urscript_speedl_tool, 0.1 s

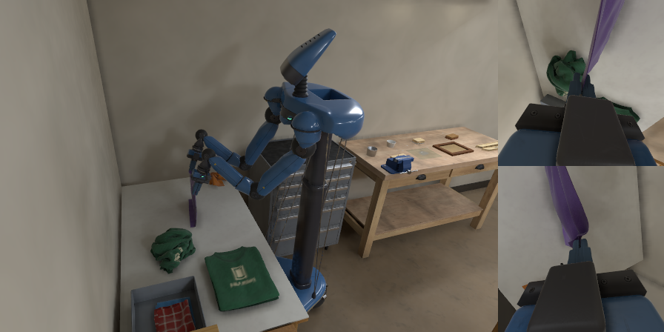R -326 968 1712, -27 89 -37, -92 -36 -18, 2. L -265 965 1467, -34 92 -19, 90 37 21, 6. Base. Camera 1206, 1 48 88, 100 -3 0

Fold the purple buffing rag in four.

speedl(in_tool([-0.021, -0.121, 0.048, 0.11, -0.02, 0.04]), a=5) # right
rq_move(246) # right
speedl(in_tool([0.007, 0.127, 0.047, -0.12, -0.02, 0.03]), a=5) # left
rq_move(245) # left
set_base([0.000, 0.000, 0.00])
